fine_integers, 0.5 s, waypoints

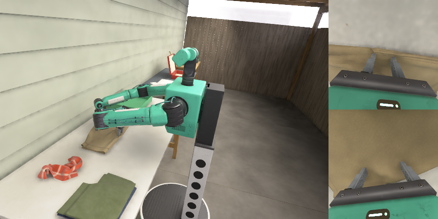R 738 -90 17, -1 0 -100, -2 100 0, 90. L 541 -63 21, 21 -1 -98, -1 100 -1, 40. Base. Camera -94 1145 845, 21 -89 -40, -96 -27 10
73839,-8953,1716,249,-31347,64,8999,54073,-6328,2087,-88,29287,-94,4041,0,0,0

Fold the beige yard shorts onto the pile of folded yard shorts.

75105,-8922,1594,236,-31381,101,8998,53966,-6312,1810,-70,29347,-79,4064,22,0,0
